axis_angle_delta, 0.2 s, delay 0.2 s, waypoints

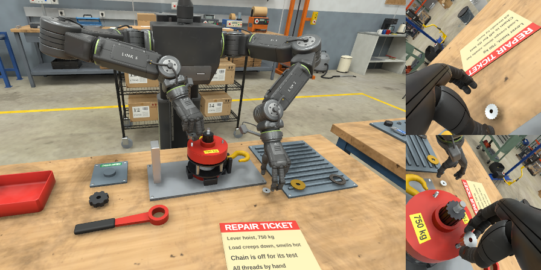R 462 -50 161, 0 0 -100, 87 50 0, 18, tips 13 23 104, 21 53 105, 5 53 105, -9 35 47, -18 35 43. L 587 161 57, 0 0 -100, -100 0 0, 60, tips 13 -3 104, 20 -75 105, 5 -75 105, -8 -34 55, -18 -33 50. Base. Camera 1068 -187 508, -84 24 -49, 25 97 4

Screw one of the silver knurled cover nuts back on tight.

right position: 0.0 -0.1 0.0; gripper: 0.3; thumb: 0.1 1.9 -0.6; index: -0.2 -0.8 -0.3; middle: 0.0 -1.0 -0.5; ring: 0.0 0.0 0.0; little: 0.1 -0.1 0.1
left position: 0.0 -0.1 0.1; rotation: -0.10 -0.03 0.99 0.8; gripper: 6.1; thumb: 0.0 0.0 0.0; index: 0.0 0.0 0.0; middle: 0.0 0.0 0.0; ring: 0.0 0.0 -0.1; little: 0.0 0.0 0.0
base: 0.0 0.0 0.0
